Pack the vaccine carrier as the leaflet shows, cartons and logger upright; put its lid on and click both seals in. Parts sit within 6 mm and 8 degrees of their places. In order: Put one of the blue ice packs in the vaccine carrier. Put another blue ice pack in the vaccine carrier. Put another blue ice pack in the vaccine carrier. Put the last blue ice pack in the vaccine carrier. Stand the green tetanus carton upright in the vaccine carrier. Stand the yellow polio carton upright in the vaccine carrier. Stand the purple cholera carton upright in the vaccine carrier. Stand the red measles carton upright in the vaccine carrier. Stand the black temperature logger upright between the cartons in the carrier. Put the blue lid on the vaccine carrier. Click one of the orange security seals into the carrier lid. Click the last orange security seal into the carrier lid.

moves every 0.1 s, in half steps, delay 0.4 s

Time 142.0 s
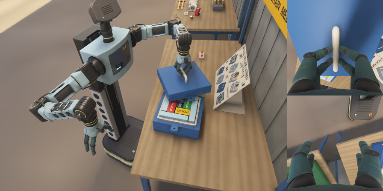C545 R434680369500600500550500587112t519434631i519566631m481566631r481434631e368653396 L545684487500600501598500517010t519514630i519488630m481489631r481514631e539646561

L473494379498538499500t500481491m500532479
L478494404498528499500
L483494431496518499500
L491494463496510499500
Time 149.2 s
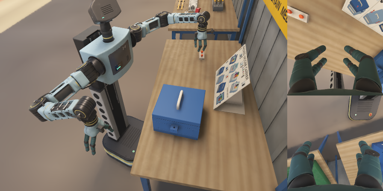C545 R434680369500600500550500587112t519434631i519566631m481566631r481434631e368653396 L587688564500600499515499401044t519530631i519470631m481470631r481530631e521645599

hold
hold
hold
hold
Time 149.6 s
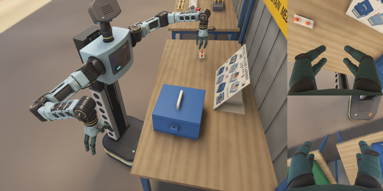C545 R434680369500600500550500587112t519434631i519566631m481566631r481434631e368653396 L590688570500600500510500401044t519530631i519470631m481470631r481530631e520645599

hold
L497500497
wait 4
B501504502
B504514509
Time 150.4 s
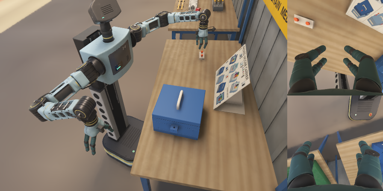C545 R434680369500600500550500587112t519434631i519566631m481566631r481434631e368653396 L590688570500600500510500401044t519530631i519470631m481470631r481530631e520645599

B509529517
B512542525
B514550530
B515553532
